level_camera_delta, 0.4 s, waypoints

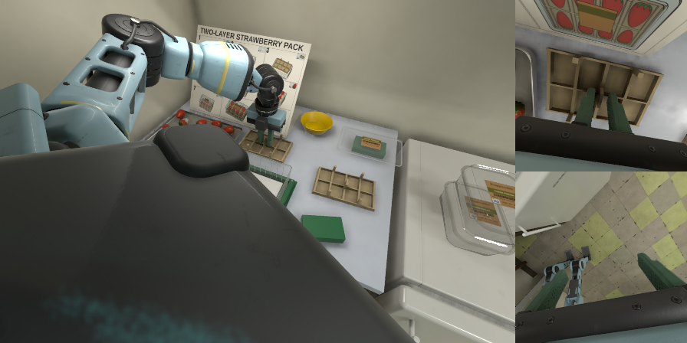R 425 325 -225, 0 100 0, 60 0 -80, 110. L 27 497 559, 0 100 1, 90 0 -43, 21. Base. Head 53 50. Camera 525, 0 76 65, 100 0 0

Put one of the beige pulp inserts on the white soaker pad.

R500500500 L500502500500500500496 B500500499
